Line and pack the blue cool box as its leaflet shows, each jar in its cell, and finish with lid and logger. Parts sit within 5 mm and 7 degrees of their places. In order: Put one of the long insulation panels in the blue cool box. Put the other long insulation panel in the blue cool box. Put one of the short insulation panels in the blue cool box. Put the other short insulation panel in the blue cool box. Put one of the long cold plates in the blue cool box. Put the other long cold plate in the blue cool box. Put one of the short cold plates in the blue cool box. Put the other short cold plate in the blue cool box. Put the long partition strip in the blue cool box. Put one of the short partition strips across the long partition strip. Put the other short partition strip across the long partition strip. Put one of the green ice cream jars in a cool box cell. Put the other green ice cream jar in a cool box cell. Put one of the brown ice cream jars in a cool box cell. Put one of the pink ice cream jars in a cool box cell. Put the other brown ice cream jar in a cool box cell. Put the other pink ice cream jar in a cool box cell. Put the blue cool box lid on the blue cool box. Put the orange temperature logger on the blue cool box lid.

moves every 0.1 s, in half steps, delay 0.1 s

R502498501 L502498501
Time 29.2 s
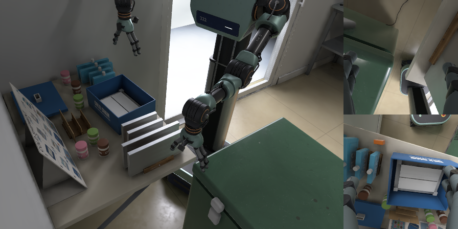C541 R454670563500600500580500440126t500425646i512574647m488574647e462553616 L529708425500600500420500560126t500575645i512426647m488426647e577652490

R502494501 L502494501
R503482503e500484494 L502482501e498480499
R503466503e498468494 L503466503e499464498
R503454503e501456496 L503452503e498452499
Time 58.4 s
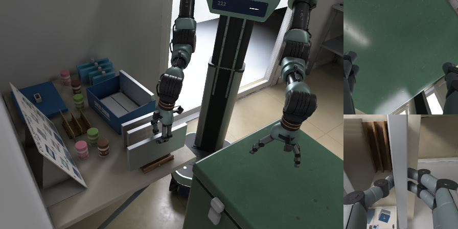C541 R499697441486598489557499418012t500485645i512514646m488514646e522639527 L600681408500600500404500527126t500575645i512426647m488426647e621625485

R497390482492500502500
R496390485492500502500
R491392490494500502500
R471406514494500502500
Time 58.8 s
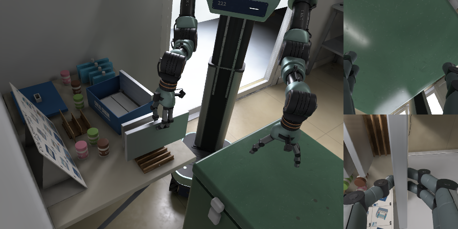C541 R499674437484597482557494418012t500485645i512514646m488514646e523636524 L600681408500600500404500527126t500575645i512426647m488426647e621625485

R449430541496502501500
R434466561496516501500
R425494570496532499500
R424512572497544497500
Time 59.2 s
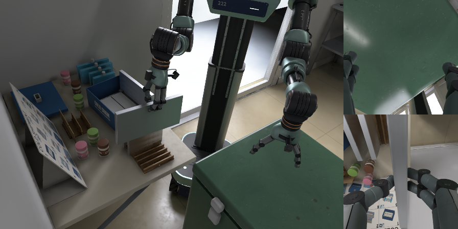C541 R489659443482596480553492416012t500485645i512514646m488514646e517637525 L600681408500600500404500527126t500575645i512426647m488426647e621625485

R428512571499546496500
R430514572499548496500
R431514574499548498500
R432512578499548498500
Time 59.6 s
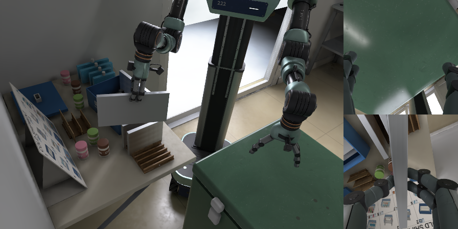C541 R473662458479596484522489403012t500485645i512514646m488514646e505643536 L600681408500600500404500527126t500575645i512426647m488426647e621625485

R432512580499548496500
R435512582501548496500
R436514585503550495500
R439512583503548495500
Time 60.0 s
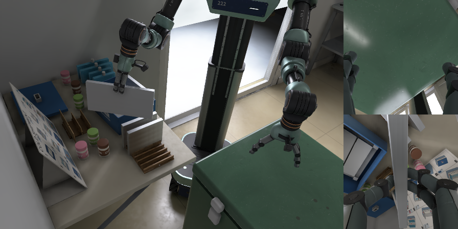C541 R458666475477597492486489402012t500485645i512514646m488514646e490645549 L600681408500600500404500527126t500575645i512426647m488426647e621625485

R440512584503548495500
R442512586503548495500
R447514587505548495500m500482491
R452518585505546495500
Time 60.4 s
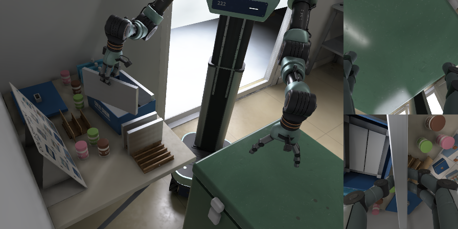C541 R445669493480598502452492412012t500485645i512514646m488514646e475641564 L600681408500600500404500527126t500575645i512426647m488426647e621625485

R458522575505542495500
R471528553503532497500
R484528527500518500500
R496516509
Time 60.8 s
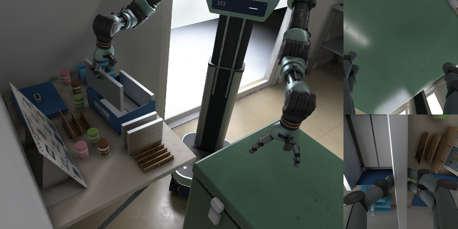C541 R435675508485598511429497430012t500485645i512514646m488514646e465634577 L600680408500600500404500527126t500575645i512426647m488426647e621624485

R501502504
hold
hold
hold
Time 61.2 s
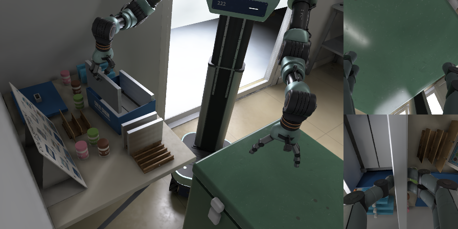C541 R434677509485598511427496432012t500485645i512514646m488514646e465634578 L600681408500600500404500527126t500575645i512426647m488426647e621624485

R502496501
R502500501
R504508501498500499500
R507516502496500499500
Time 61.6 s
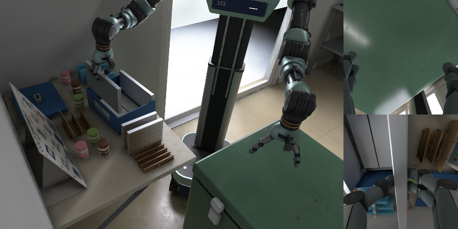C541 R434678509485598511427496432012t500485645i512514646m488514646e465634578 L600681408500600500404500527126t500575645i512426647m488426647e621624485

R505522505
R502532501499498502500
R500546500497498505500
R498556499493500506500
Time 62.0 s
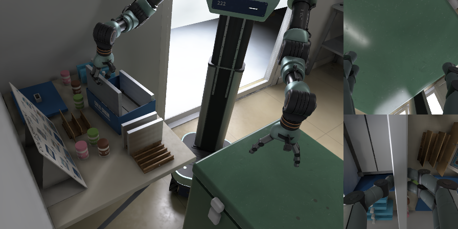C541 R434684509485598508427495432012t500485645i512514646m488514646e467636580 L600680408500600500404500527126t500575645i512426647m488426647e621624485

R498562499493500506500
R499560498495500505500
R502552499499500502500
R502544499502500499500
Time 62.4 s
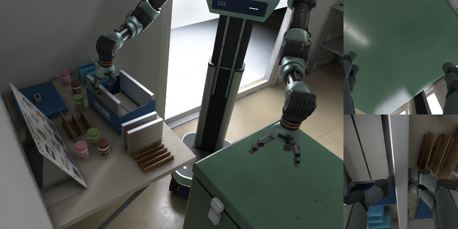C541 R434698508482598505427490432012t500485644i512515646m488514646e472640580 L600680408500600500404500527126t500575645i512426647m488426647e621624485

R499534498503500495500
R499526498505500495500
R499520498505500495500
R501512502503500495500
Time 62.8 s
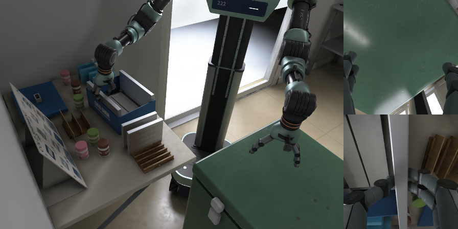C541 R433706508485599509427495432012t500485644i512515646m488514646e475643576 L600681408500600500404500527126t500575645i512426647m488426647e621624485

R502502501501500498500
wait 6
R504496501
hold
hold
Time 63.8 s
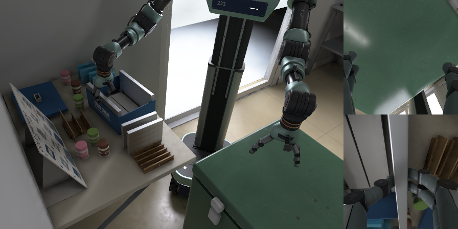C541 R433707507487599510427497432012t500485644i512515646m488514646e476643574 L600680408500600500404500527126t500575645i512426647m488426647e621624485

R502498501t500515493i500487495m500486494
R502500501t500505498i500495498m500495498
R504498501t500499500i500501500m500501500
R504494501t500498500i500502500m500502500
R504472501t500497500i500503500m500503500
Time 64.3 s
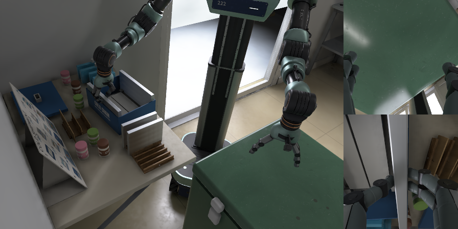C541 R433707507487599510427497432015t500484645i512516646m488516646e476643574 L600680408500600500404500527126t500575645i512426647m488426647e621624485

R506450498501496502500t500497500i500504500m500504500
R521450486503476503500t500497500
R542462470505454503500
R565474449505442505500t500498500
